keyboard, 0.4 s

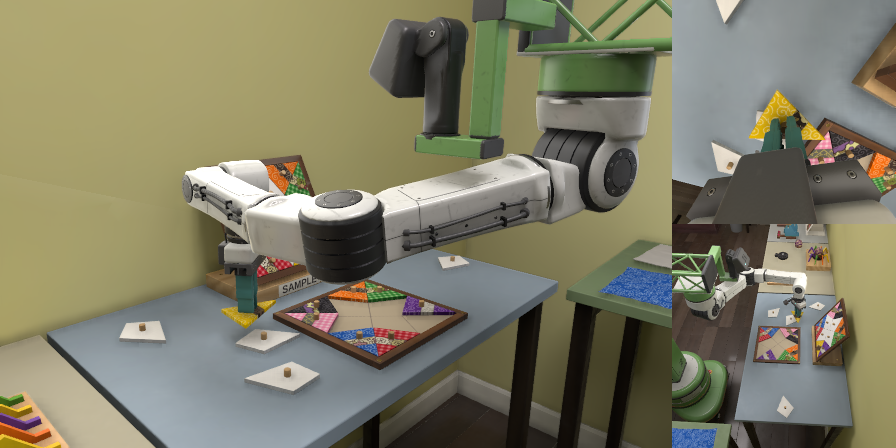R -160 387 878, -1 100 0, 12 0 99, 10. Base. Camera 1290, 0 26 97, 100 0 0

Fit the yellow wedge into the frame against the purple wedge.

> d91 s8 e7 x10
